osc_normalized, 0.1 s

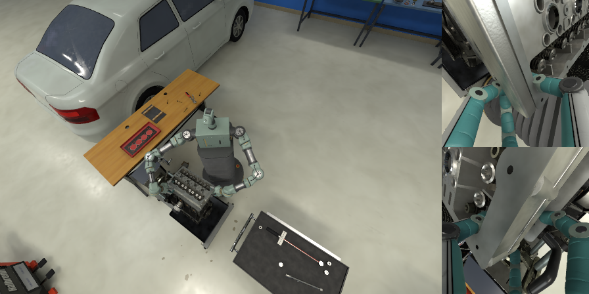R 375 -441 888, -42 24 -88, 71 -52 -48, 77, tips 0 -46 147, 41 24 147, -41 23 147. L 420 -50 866, -27 -63 -73, -39 -62 68, 24, tips 0 23 143, 0 -14 143, -6 -21 139. Base. Camera 906 166 2515, -49 -7 -87, 0 100 -9

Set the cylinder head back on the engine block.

[0.000, 0.000, 0.000, 0.000, 0.000, 0.000, 0.03, 0.000, 0.010, 0.000, -0.007, -0.007, 0.000, 0.007, -0.004, 0.000, 0.000, 0.000, 0.000, 0.000, 0.000, 0.000, 0.88, 0.000, 0.000, 0.000, 0.000, 0.000, 0.000, 0.000, 0.000, 0.000, 0.000, 0.000, 0.000]
